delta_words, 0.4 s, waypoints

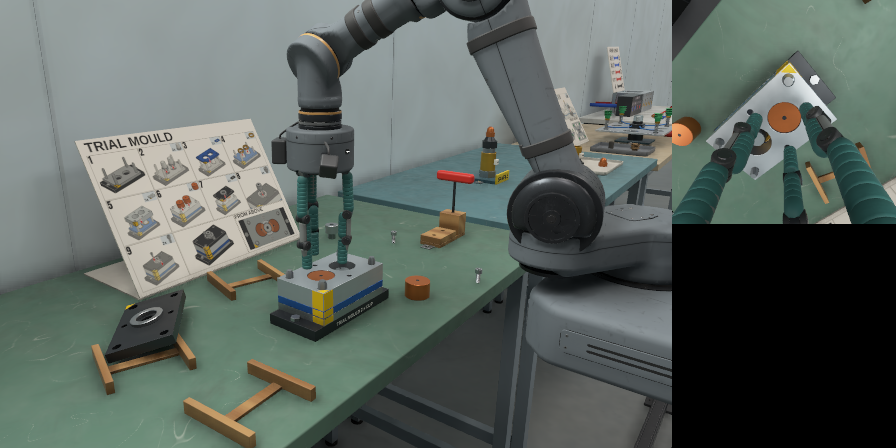R -25 302 811, -1 100 1, -62 0 -78, 51. Base. Camera 411, 0 30 95, 100 1 0

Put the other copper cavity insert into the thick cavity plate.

R left 1 up 11 tipaway 0 close 1
